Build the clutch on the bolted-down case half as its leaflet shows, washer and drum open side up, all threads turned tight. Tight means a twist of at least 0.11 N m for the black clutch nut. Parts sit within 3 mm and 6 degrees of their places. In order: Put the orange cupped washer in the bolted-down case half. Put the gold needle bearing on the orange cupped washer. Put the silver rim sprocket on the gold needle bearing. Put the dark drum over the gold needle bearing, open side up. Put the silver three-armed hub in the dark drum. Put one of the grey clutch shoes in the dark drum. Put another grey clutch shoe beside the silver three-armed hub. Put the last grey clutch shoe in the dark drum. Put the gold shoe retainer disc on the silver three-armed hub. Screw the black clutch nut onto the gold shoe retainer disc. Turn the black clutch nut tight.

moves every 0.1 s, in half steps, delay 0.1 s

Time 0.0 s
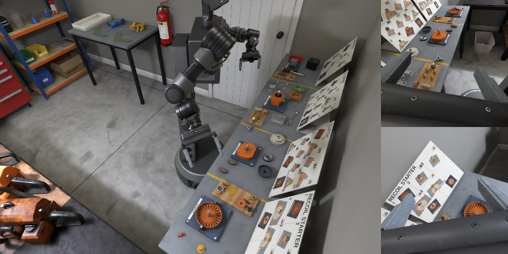C546 R507676371532551420406526479110e521593439 L588706579478537410410528533110e591701699

hold
R500494500 L500494500
R500480500e500480500 L500480500e500482500
R500462500e500462500 L500462500e500462500
R500448500e500450500 L500450500e500450500
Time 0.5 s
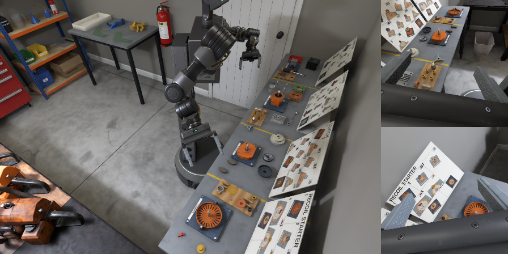C546 R507672371532551420406526479110e521590440 L588702579478536410410528533110e592698699

R498446501e501448502 L498448501e503448500
R498450501e500452500 L498450501e500452500
R500464500e496462495 L500464500e496462501
hold
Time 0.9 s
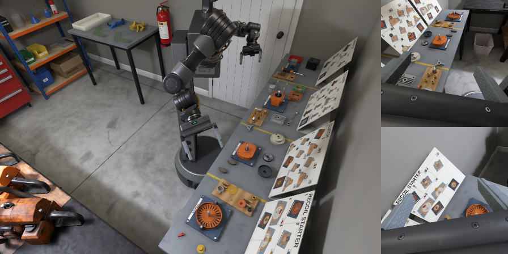C546 R507663371532551420406526479110e521580439 L588693579478537410410528533110e592689699

hold
R500502500 L500500500
hold
hold
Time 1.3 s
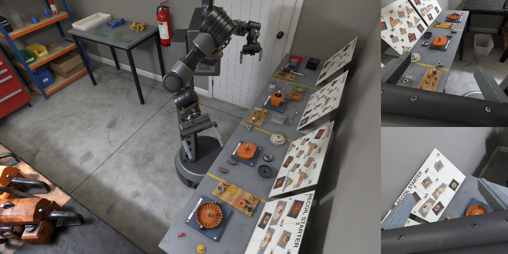C546 R507662371532551420406526479110e521580439 L588693579478537410410528533110e591688699

hold
B496500496
B487500486
B474501472
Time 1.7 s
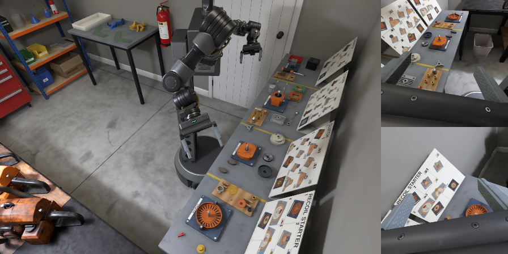C546 R500662372529551419405525482110e516580439 L586693578475536410411527536110e591688698

R486500501 B461501458
B450502448
R479498503 L484496500 B442503441
L493498501 B437504434
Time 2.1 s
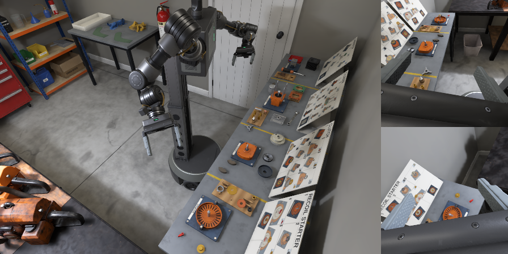C546 R443663380516551416403526497110e476580444 L562693569461537415418528550110e588688689

B436504433
B438504437
B442503442
B450503449
